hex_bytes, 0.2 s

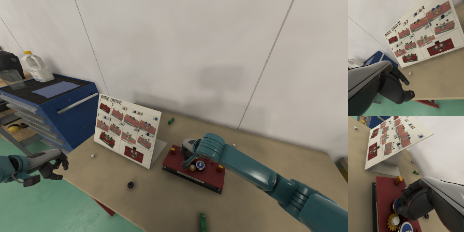R 65 499 334, 0 100 0, -32 0 95, 16, tips 14 30 124, 25 62 125, 6 62 125. L -408 437 234, 0 100 1, 11 1 -99, 9, tips 15 -30 124, 15 -64 125, 6 -43 74. Base. Camera 600, 0 61 79, 100 0 0

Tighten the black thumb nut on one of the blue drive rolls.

7F78008007F77F9878FC0800800800800800800800800800800800800800800800E8F800800800800800800800800800800800800
